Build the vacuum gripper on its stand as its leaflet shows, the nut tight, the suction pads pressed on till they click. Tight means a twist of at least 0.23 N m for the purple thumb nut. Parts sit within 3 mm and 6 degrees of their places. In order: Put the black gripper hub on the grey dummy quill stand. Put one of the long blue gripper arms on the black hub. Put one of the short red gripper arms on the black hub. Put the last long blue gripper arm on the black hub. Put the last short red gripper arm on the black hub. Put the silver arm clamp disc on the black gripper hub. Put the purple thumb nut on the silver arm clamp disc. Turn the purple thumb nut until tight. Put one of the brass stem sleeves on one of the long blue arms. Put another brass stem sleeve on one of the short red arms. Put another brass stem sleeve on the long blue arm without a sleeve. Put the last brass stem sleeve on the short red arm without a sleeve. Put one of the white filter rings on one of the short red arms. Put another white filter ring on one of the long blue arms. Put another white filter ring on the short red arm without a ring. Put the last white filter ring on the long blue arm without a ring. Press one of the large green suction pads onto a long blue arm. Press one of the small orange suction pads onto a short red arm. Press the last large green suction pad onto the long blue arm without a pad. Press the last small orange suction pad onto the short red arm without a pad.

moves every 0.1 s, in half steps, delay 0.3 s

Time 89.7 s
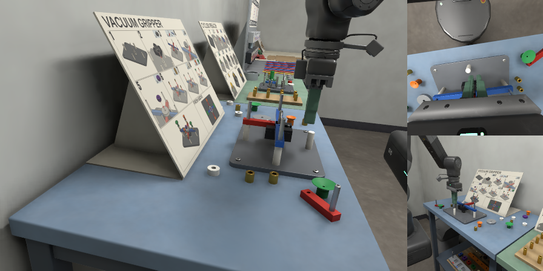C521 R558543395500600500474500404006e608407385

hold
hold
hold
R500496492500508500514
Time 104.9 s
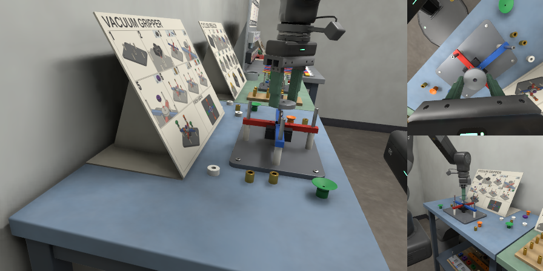C521 R545536400500600500422500437053e605408387

R502512502
R502514500
R502518500
R502522500
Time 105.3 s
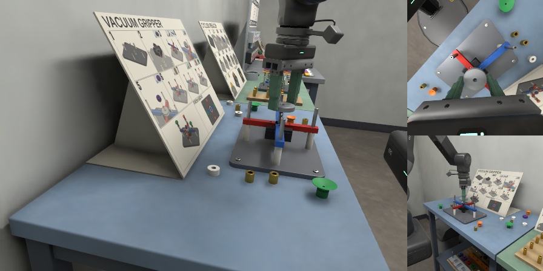C521 R545538401500600500422500437053e603408387

R502526500
R502524500
R502516502
R502508502
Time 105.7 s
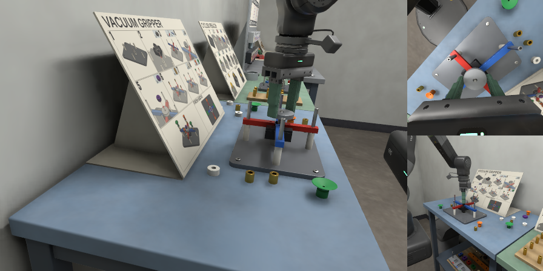C521 R545542400500600500422500437053e600410387

hold
hold
R502500500500500500514
hold
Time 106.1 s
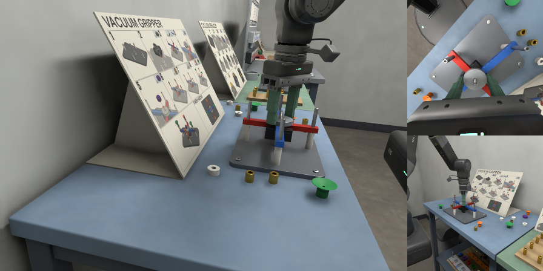C521 R545545401500600500422500437053e597411386

hold
hold
R500498500
R500488500
R501476504
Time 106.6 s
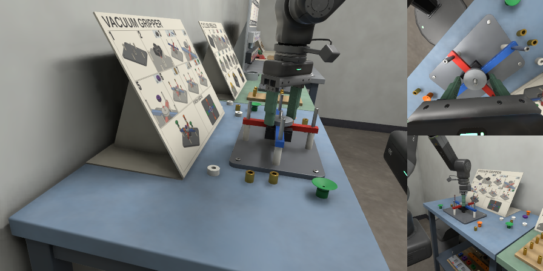C521 R546546400500600500422500437067e597411386

R497462523498498500500
R492452545498494498500
R483452569497490497500
R476458585495490495500
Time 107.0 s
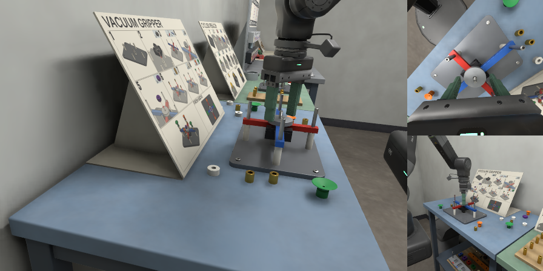C521 R545542401500600500422500437067e599410387

R472468596494490493500
R471476599495490495500
R471486601497492495500
R471494601497494495500
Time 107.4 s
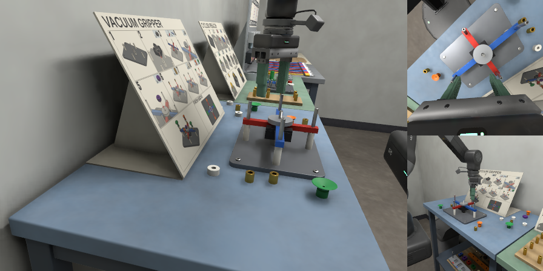C521 R540532419504600496427500431067e600410395

R469502601497494497500
R469506601497496497500
R469512599497498497500
R466516598497498497500
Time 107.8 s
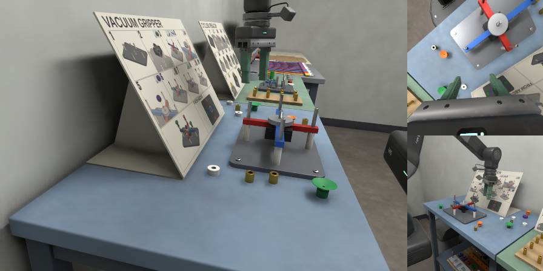C521 R534531438507600493431500428067e594414403

R462522595497500497500
R457526592497504497500
R451532583497510497500
R445536574499518496500
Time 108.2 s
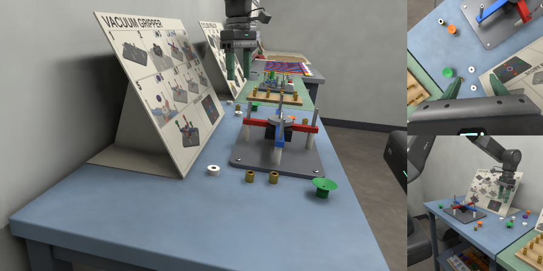C521 R526534462511599490432500427067e581426419

R438542561500530498500
R435544549500542500500
R444540535500548500500
R456534524500548502500
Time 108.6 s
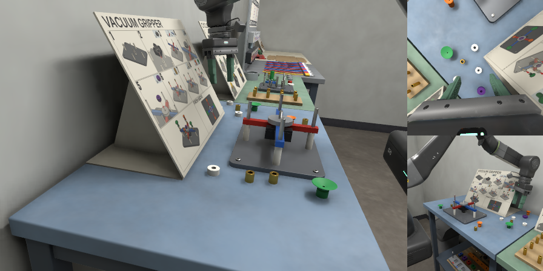C521 R514542479512598486423501436067e569442431

R469530515503540503500
R480530511502528502500
R491524504500514502500
R498516500500506502500
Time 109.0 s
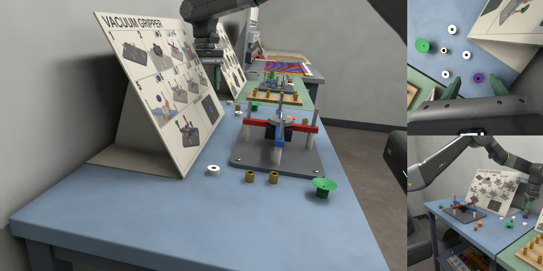C521 R504549485507598483407500462067e564453436

hold
hold
hold
hold
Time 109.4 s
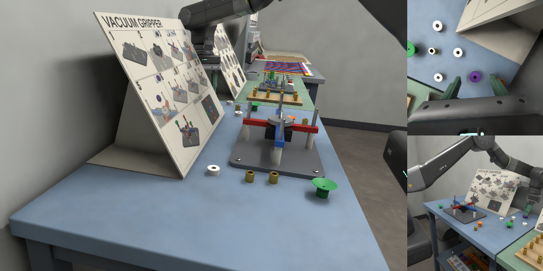C521 R503554486505598483404500472067e562457438

hold
R502498498
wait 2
R502504498500500500475
R502512498
R502520498
R502522498
R502518498
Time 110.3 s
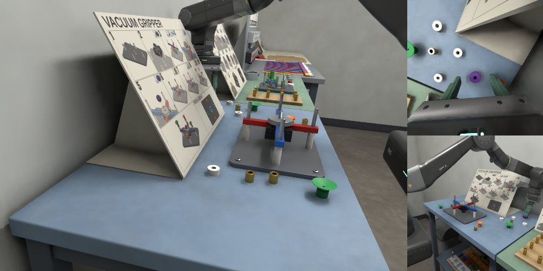C521 R503555486505599483404500472067e562457438

R502512498
hold
hold
hold
